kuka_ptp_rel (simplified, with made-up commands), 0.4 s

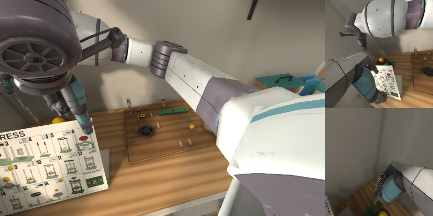R joints 106 36 -67 92 58 -74 70, 884 -75 350, 5 36 -93, 98 -18 -1, 6, tips 22 40 153, 24 76 154, 9 56 79. L joints 139 16 -91 128 77 -95 111, 499 -132 386, 0 1 -100, -100 0 0, 46, tips 21 -12 153, 21 -103 155, 8 -54 93. Torso joints 454. Base. Head -52 42. Camera 181 -66 638, 46 -59 -66, -79 -62 0

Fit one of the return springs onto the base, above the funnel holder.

R: PTP_REL {A1 -0.41, A2 0.08, A3 -0.17, A4 0.09, A5 -0.72, A6 0.35, A7 -0.04}
R: GRIP(0.0)
L: PTP_REL {A1 -0.01, A2 -0.04, A3 -0.02, A4 -0.06, A5 -0.01, A6 0.01, A7 -0.03}
L: GRIP(45.9)
